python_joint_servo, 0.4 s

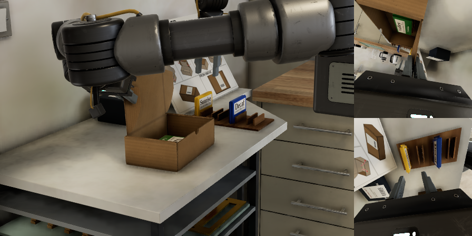R joints 114 26 -125 87 -64 19 58, 604 -262 1061, 8 1 -100, -100 -4 -8, 44. L joints 83 39 -87 87 -43 29 62, 599 112 1065, 3 -82 -57, 100 7 -4, 7. Torso joints 802. Camera -226 1183 1403, 52 -81 -28, -84 -54 -3
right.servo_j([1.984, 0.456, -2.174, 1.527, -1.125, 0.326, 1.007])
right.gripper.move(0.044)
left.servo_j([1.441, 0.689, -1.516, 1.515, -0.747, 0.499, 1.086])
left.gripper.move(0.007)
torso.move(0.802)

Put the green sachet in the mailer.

right.servo_j([1.944, 0.390, -2.248, 1.266, -1.160, 0.481, 0.823])
left.servo_j([1.442, 0.686, -1.518, 1.514, -0.749, 0.497, 1.086])
left.gripper.move(0.000)
